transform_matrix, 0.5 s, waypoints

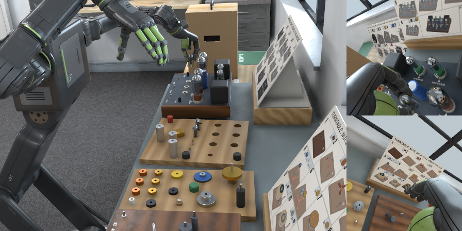R 421 -337 453, 0 0 -100, 97 -26 0, 96, tips 15 -12 123, 21 106 124, 4 106 125, -13 107 122, -28 104 102. L 448 396 218, 1 0 -100, -69 -72 -1, 12, tips 15 -34 124, 23 -61 125, 6 -60 125, -10 -43 56, -22 -41 51. Base. Camera 650 -1253 735, -16 89 -42, 99 14 -7
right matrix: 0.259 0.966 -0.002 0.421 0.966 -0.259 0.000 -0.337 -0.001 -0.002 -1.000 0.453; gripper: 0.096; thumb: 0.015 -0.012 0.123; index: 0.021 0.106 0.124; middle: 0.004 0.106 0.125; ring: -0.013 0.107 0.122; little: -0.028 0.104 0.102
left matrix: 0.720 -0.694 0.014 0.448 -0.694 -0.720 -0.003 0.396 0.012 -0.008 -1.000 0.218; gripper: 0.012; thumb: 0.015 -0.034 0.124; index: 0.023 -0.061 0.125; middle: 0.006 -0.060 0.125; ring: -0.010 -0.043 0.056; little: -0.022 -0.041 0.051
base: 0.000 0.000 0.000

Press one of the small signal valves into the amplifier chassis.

right matrix: 0.259 0.966 -0.003 0.422 0.966 -0.259 0.000 -0.337 -0.001 -0.003 -1.000 0.453
left matrix: 0.895 -0.447 0.011 0.427 -0.447 -0.895 0.005 0.493 0.007 -0.009 -1.000 0.150; gripper: 0.000; thumb: 0.018 -0.058 0.114; index: 0.022 -0.049 0.121; middle: 0.006 -0.049 0.120; ring: -0.010 -0.044 0.055; little: -0.021 -0.041 0.051
